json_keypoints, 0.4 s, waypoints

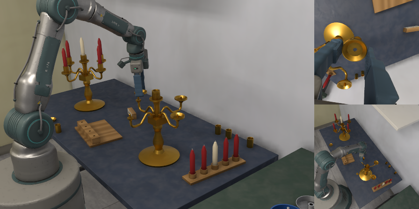R 577 94 274, 12 6 -99, 70 71 13, 54. Base. Camera -338 -1149 841, 58 72 -39, 77 -64 -5
{"arm": {"points": [562.3, 87.1, 392.6, 550.9, 68.0, 269.0, 602.4, 120.3, 278.3]}, "base": [0.0, 0.0, 0.000]}

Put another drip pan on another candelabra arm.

{"arm": {"points": [556.3, 98.7, 385.8, 547.5, 82.5, 262.9, 592.0, 128.3, 270.5]}, "base": [0.0, -0.2, 0.000]}
